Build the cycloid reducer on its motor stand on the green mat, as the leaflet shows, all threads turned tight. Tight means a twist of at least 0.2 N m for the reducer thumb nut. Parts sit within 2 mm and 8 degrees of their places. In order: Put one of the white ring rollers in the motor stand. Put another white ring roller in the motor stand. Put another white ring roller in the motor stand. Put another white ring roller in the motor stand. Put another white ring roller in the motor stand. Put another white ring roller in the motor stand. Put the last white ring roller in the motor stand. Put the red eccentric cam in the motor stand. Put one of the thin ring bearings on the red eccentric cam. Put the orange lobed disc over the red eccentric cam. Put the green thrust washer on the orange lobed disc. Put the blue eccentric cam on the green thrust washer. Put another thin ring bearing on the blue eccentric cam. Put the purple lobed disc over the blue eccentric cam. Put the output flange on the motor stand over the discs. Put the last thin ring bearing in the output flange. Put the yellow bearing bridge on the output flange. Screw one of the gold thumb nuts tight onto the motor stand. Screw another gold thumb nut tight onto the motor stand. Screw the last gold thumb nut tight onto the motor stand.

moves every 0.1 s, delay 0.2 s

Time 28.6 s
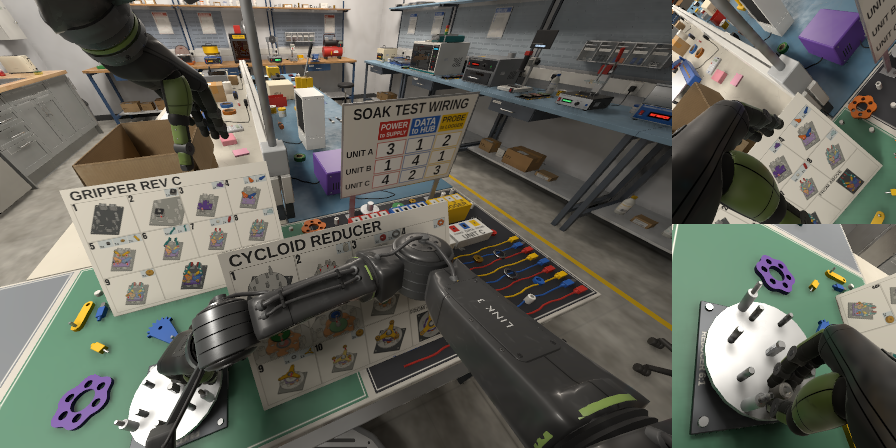C542 R442619279500600500402501518006t515534625i524556625m506556625r490543556l478542551e536575307 L450537334500600499500499400096t515512623i521394624m504394625r487393622l472396602e390522276 E500541

Li495500500m502552456r502563458l507561486
Lm502530460r502544447l507556457
Lm501509477r502516459l505528452
Lm501503491r501502485l501504470
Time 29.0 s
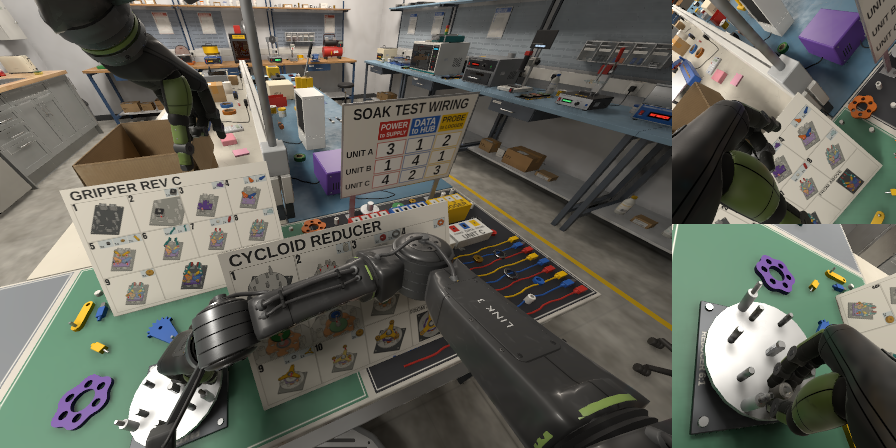C542 R442619279500600500402501518006t515534625i524556625m506556625r490543556l478542551e536575307 L450537334500600499500499400074t515512623i516395624m505453592r489454597l475447601e390522276 E500541

Lm500500494r500500498l500499493
Lm500500496r500500498l500500498
Lr500499497
hold
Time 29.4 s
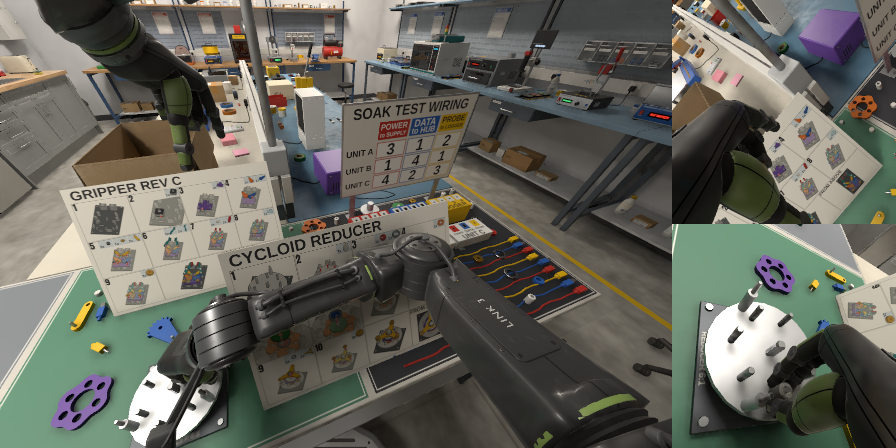C542 R442619279500600500402501518006t515534625i524556625m506556625r490543556l478542551e536575307 L450537334500600499500499400072t515512623i515395624m506457576r490460570l479461562e390522276 E500541

Lr500500498l500500499
hold
hold
Rt502510497m500495498
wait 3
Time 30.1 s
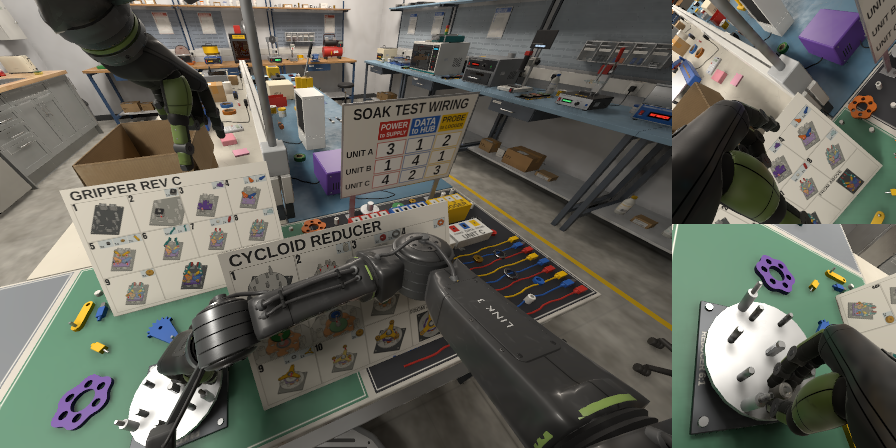C542 R442619279500600500402501518006t515534625i524556625m506556625r490543556l478542551e536575307 L450537334500600499500499400072t515512623i515395624m506457574r490460566l479461560e390522276 E500541

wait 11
Rt501510497i499494498 Lt500499501i500502501
Rt500505499i499497499m500498499 Lt500488502i500517502
Rt500499500i500501500m500501500 Lt500488501
Rt500497500i500503500m500502500 Lt500486501i500513500
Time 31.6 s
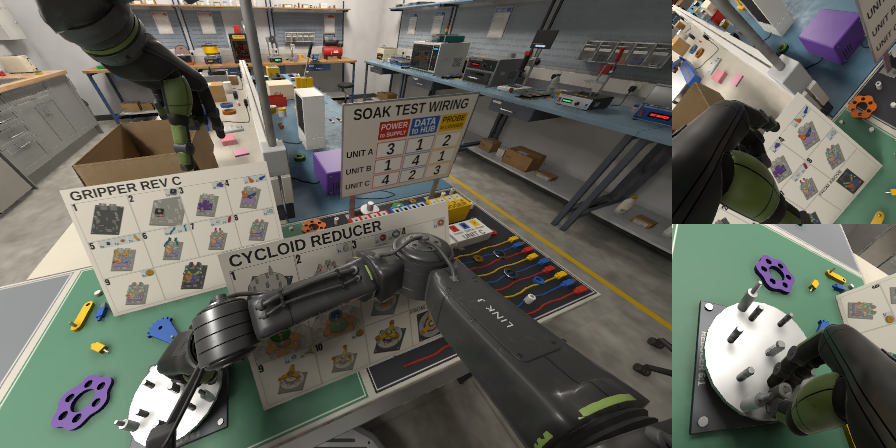C542 R442619279500600500402501518006t515534625i524556625m506556625r490543556l478542551e536575307 L450537334500600499500499400071t515512623i515396624m506457574r490460566l479461560e391522276 E500541

Rt500495500i500504500m500504500 Li500509499
Rt500494500i500507500m500508500r500499502l500499502 Lt500496499i500511500
Rt500494500i499507500m500508500r500499504l500499503 Lt500498498i500513500
Rm500505500l501497504 Lt500492499i500512500
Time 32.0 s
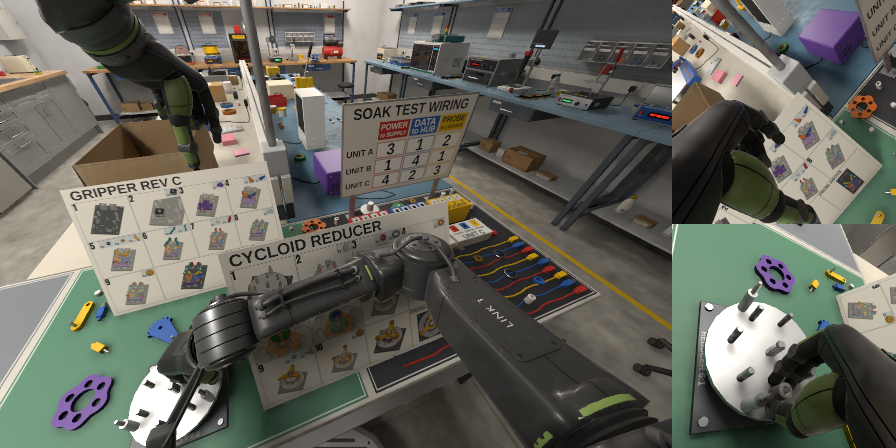C542 R442619279500600500402501518012t515532624i524559625m506559625r490543556l478542551e536575307 L450537334500600499500499400045t515496626i515415625m506457574r490460566l479461560e391522276 E500541

Rm500501500r500499506l501498505 Lt500490500i500505500
Rt500498500i500502500m500499500l500500503 Lt500489500i500505500
Ri500501500r499500503l500500503 Lt500489500i500504500
Rt500504499i500499499r500499503l500500503 Lt500490500
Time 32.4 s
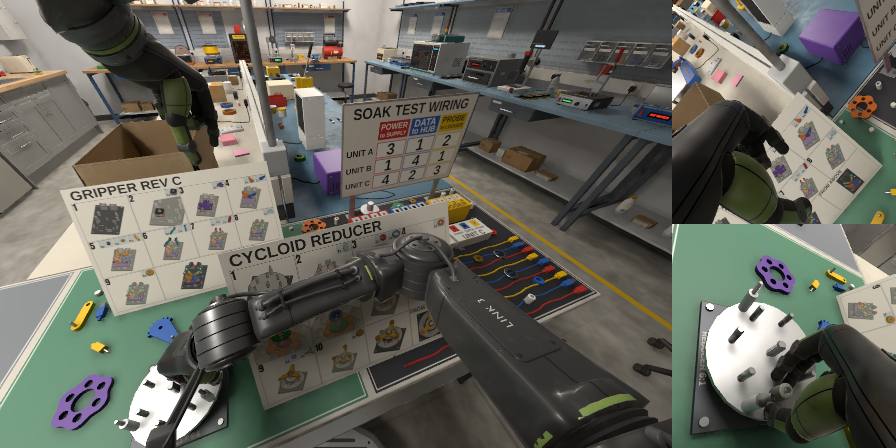C542 R442619279500600500402501518022t515528624i523565625m506565625r490541562l479539556e536575307 L450537334500600499500499400032t515488624i515427625m506457574r490460566l479461560e391522276 E500541

R501500499t501509498i500496499m500497499r500499500l501500500 Lt500497499i500506499
Rt501510498i500495499r500500497l501501497 Lt501485496i502518495m500500497r500500498l500499498
Rr500500497l501501497 Lt500496499i500505499m500500499r500500499l501500500
Rr500500497l501500498 Lt501485497i502512497m500500498r500500498l501500498
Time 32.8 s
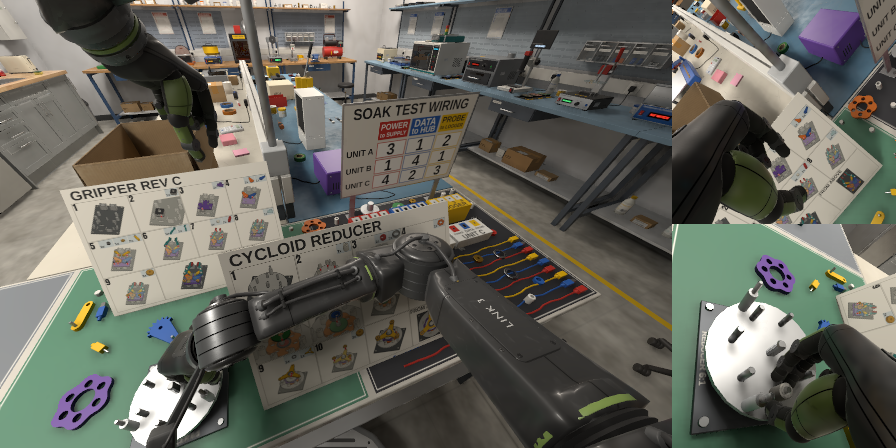C542 R442620279500600500402501518015t516533623i523563624m506563625r490540564l479539558e536575307 L450537334500600499500499400020t515479624i515432625m506457574r490460566l478461560e391522276 E500541

Rm500499499r500500497l500500498 Lt499504502i498489503m500500502r500500501l500500501
R500490499t499499501i500502501m500501501 Ll500500501
R500477499r500501498
R501463499m500501501r500501500e497477504
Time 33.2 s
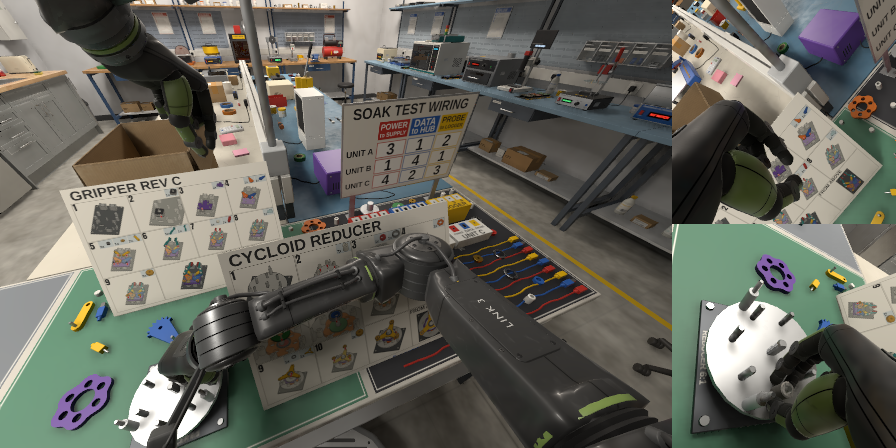C542 R442619279501600500402501519011t516535623i523560624m506561624r490540560l479540555e536576307 L450537334500600499500499400008t516470623i516438624m506457573r490460565l479461559e390521276 E500541

R501452500t500496501i500502501m500502501r500500506l500499505e497455506
R501447500m500501500e499437504 Le500500500
R501445499t500497500i500501500e500432499
R501444499t500499500e503432493
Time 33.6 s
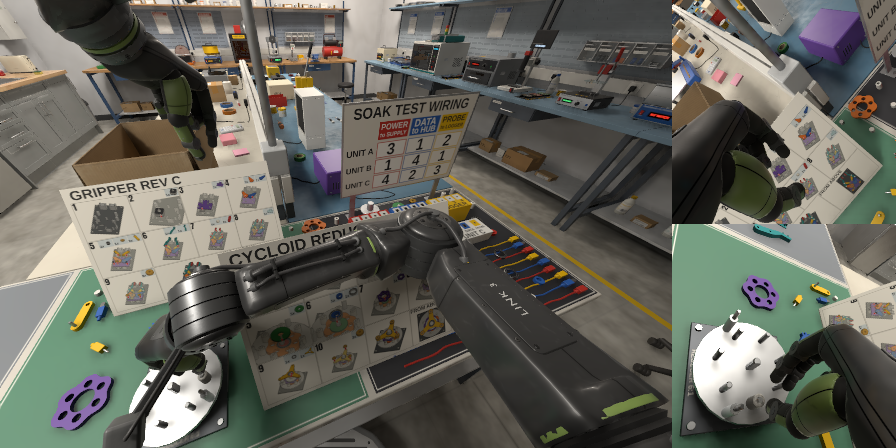C542 R442602279500600500402500518016t515532624i523563626m506563625r490541562l479539556e535564309 L450537334500600499500499400017t515475624i515431626m506457574r490460566l479461560e391521276 E500541

R501445499r500500501l500500501e506435488
R501445499e507439483 L505504503500500499500
R501444499e507444479 L510513510500499498500
R508449502500502500500e513454480 L516524518500498497500
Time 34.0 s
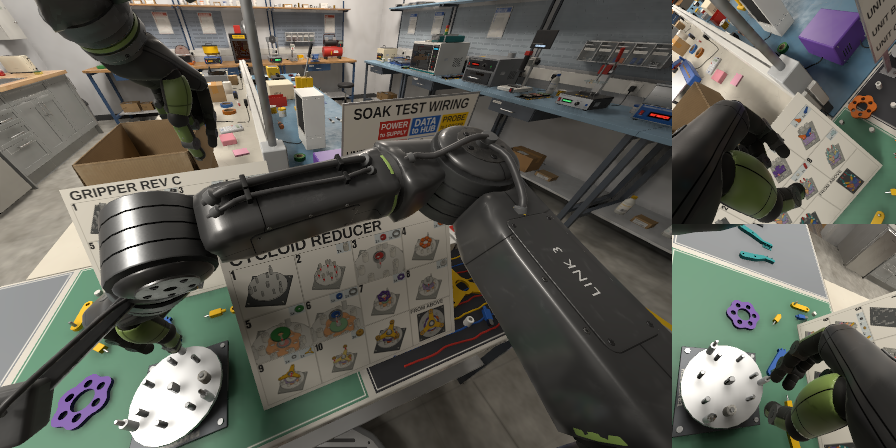C542 R442578279500600500402500519018t515530624i523563625m506563625r490541565l478539559e537534306 L450537334501600499500499400017t515476624i515431626m506457574r490460566l479461560e391521276 E500541

R519455505500505500500e520471488 L521532524501498496500
R533468508500509500500 L524536527501498495500
R545487512500513500500 L524536528501498495500
R551497514500515500500 L524536528501497494500
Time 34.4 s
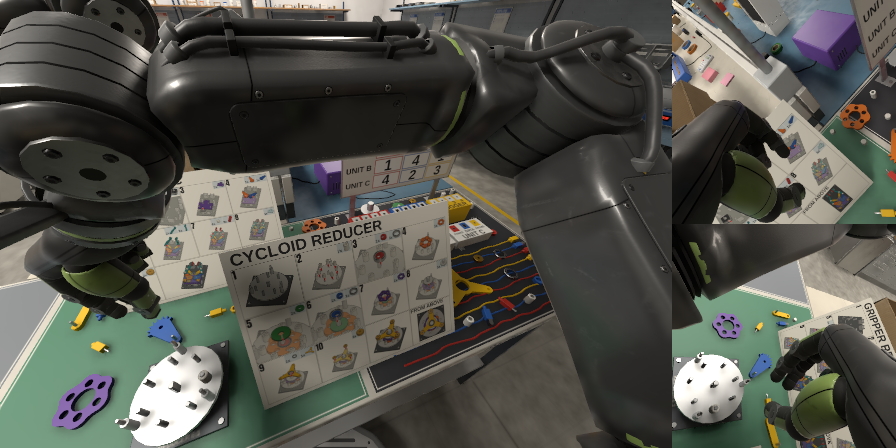C542 R448557281500600500403500524019t515530624i523563625m506563625r490541566l478539560e543514299 L457549343506600499503499400017t515476624i515431626m506457574r490460566l479461560e393525281 E500541

R554499514500516500500 L524537527501497494500
R553499513500516499500e548496492 L523536527501498495500
R552500513500515499500e547497488 L523536526501498495500
R552500514500515499500 L522536526501497495500
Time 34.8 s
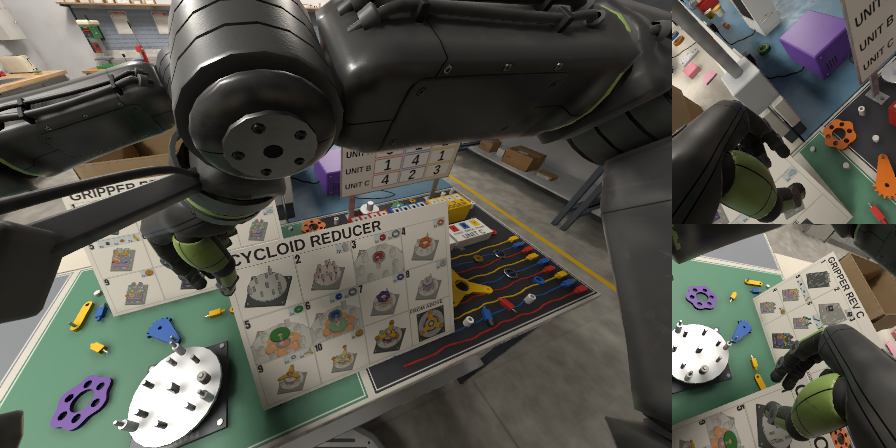C542 R469556287499600500411499546019t515530624i523563625m506563625r490541566l478539560e563511297 L467566356514599500507499400017t515476624i515431626m506457574r490460566l479461560e398532290 E500541

R552500514500516499500 L523536527501497494500e518517517
R553500514500516499500 L524537528502498494500
R553499514500515499500 L523536528502498495500
R553499514500515499500 L523537528501497495500
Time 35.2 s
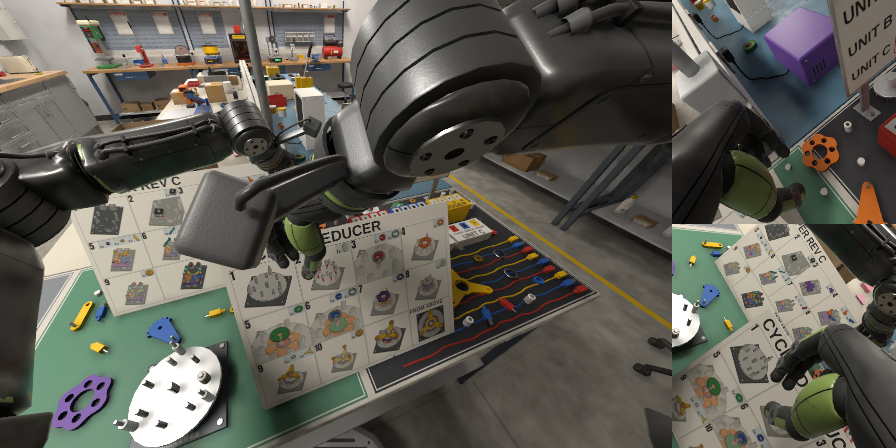C542 R492556294499600500424500566019t515530624i523563625m506563625r490541566l478539560e584512292 L477582369522598501510499401017t515476624i515431626m506457574r490460566l479461560e406539298 E500541

R553499514500516499500e542513475 L523537528501497495500
R552499514500516499500e539514473 L523537527502497495500
R551499513500516499500e535517474 L522536527502497494500
R551499513500515499500e532520474 L521534526502497494500
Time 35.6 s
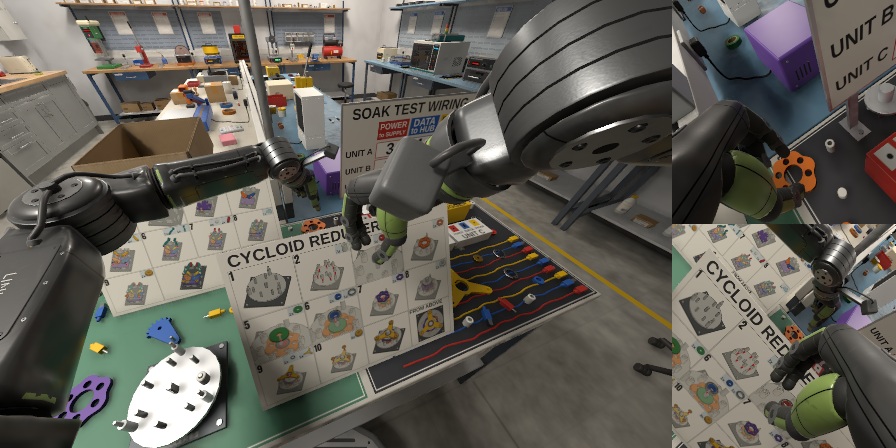C542 R515556300500600500442500581019t515530624i523563625m506563625r490541566l478539560e604517282 L488599381529596503514499401017t515476624i515431626m506457574r490460566l479461560e416549305 E500541

R551499514500515499500e530520473 L519532524502498495500
R551499514500516499500 L514527519502498497500
R551499514501516499500 L509521512501498498500
R551499514501516499500 L504512505501499498500
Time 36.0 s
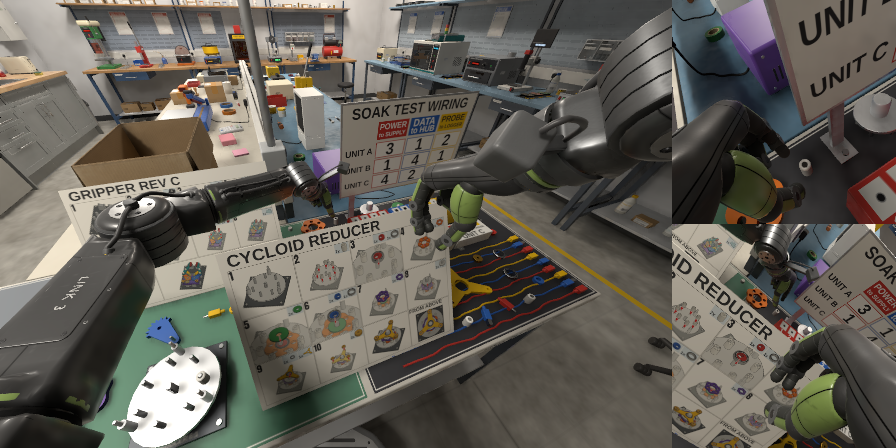C542 R538556307499600500463500593019t515530624i523563625m506563625r490541566l478539560e618526270 L497615392535593505517499401017t515476624i515431626m506457574r490460566l479461560e429560310 E500541

R551499514500516499500 L500504501
R549499514500515499500
R550499514500515499500
R550498514500516499500
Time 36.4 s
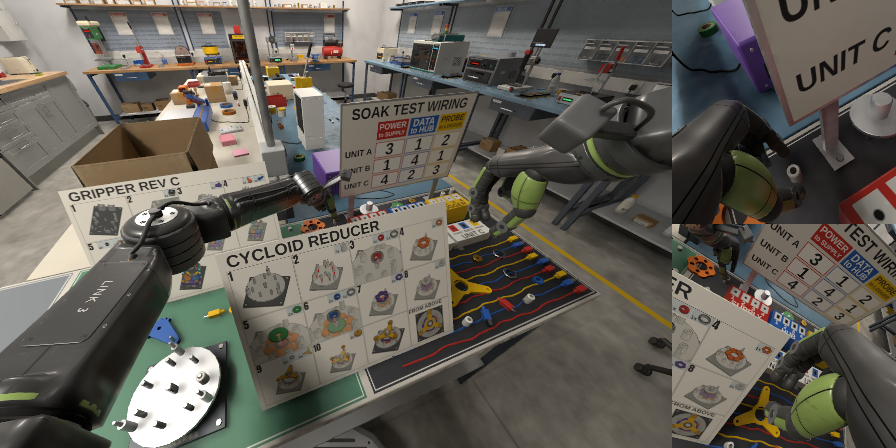C542 R561556314499600500486500599019t515530624i523563625m506563625r490541566l478539560e627535259 L499619395537593507518500402017t515476624i515431626m506457574r490460566l479461560e434565310 E500541

R551498514500516499500
R550499514500516499500
R550499514501515499500
R550499514501515499500e503506490
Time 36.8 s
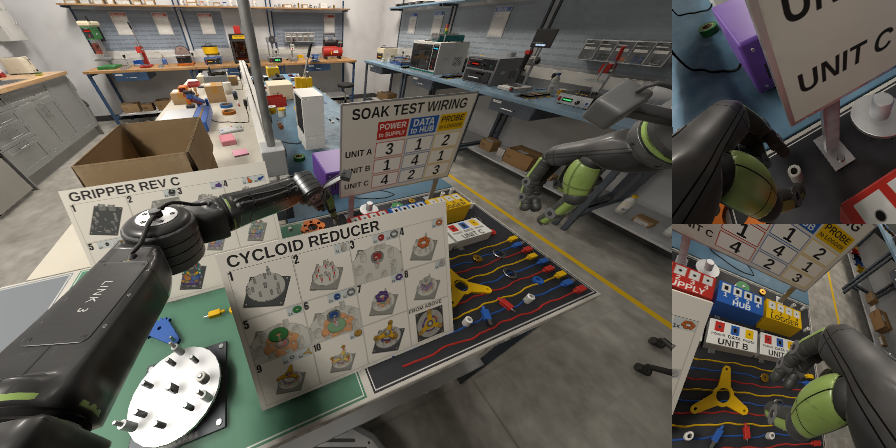C542 R583556320499600499510501600019t515530624i523563625m506563625r490541566l478539560e631543251 L499619395537593507518500402017t515476624i515431626m506457574r490460566l479461560e434565310 E500541

R550500514500516499500e502503493
R540513511501513499500
R525533507501508499500
R511547503501504499500
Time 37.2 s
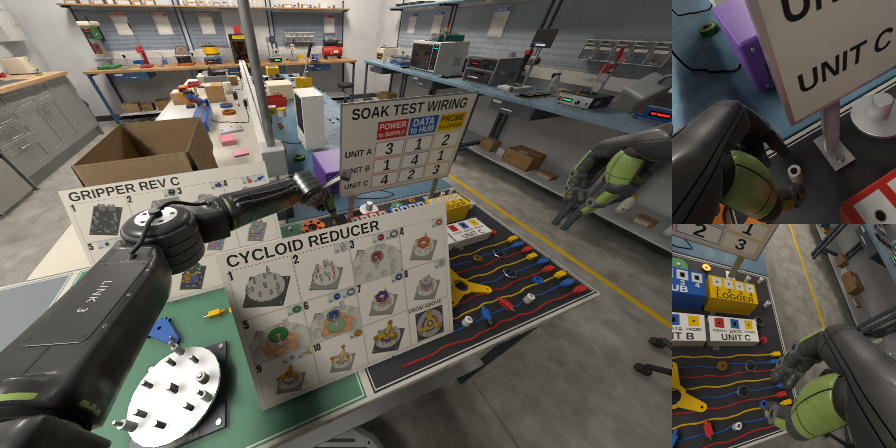C542 R606557327500600499533501595019t515530624i523563625m506563625r490541566l478539560e633546247 L498619395537593507518500402017t515476624i515431626m506457574r490460566l479461560e434565310 E500541

R502551500
R499549498
R498546498500500500500
R498539498
